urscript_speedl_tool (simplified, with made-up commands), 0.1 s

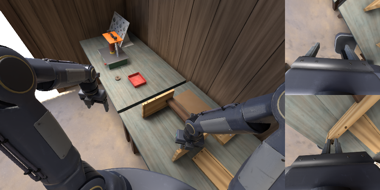R 203 662 237, 0 100 0, 98 0 -20, 13. L -227 560 399, -1 100 0, 98 1 -21, 86. Base. Head 12 49. Camera 841, 0 76 65, 100 0 0

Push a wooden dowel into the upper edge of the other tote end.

right: speedl(in_tool([0.002, 0.009, -0.071, 0.00, 0.00, 0.00]), a=5)
right: rq_move(206)
left: speedl(in_tool([0.000, 0.000, 0.000, 0.00, 0.00, 0.00]), a=5)
left: rq_move(56)
set_base([0.000, 0.000, 0.00])
set_head([0.00, 0.00])
